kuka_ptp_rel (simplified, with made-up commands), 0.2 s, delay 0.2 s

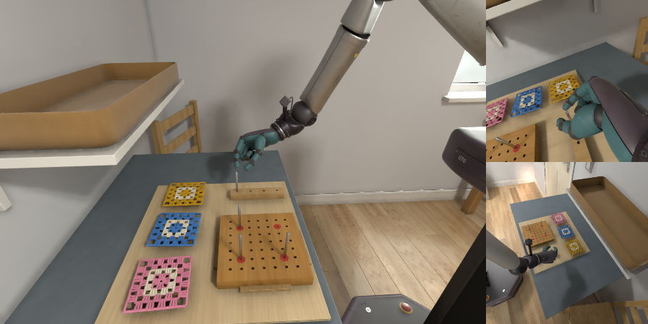R joints 46 60 1 94 103 50 -86, 572 -236 921, 41 67 -62, 85 -52 0, 7, tips 16 31 124, 16 63 126, 6 44 74, -10 40 66, -21 39 60. Torso joints 764. Base. Camera 591 362 1263, -3 -87 -49, -100 4 -1

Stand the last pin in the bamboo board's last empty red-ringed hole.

PTP_REL {A1 0.28, A2 0.57, A3 -0.10, A4 -0.36, A5 -0.13, A6 0.27, A7 -0.20}
GRIP(6.4)
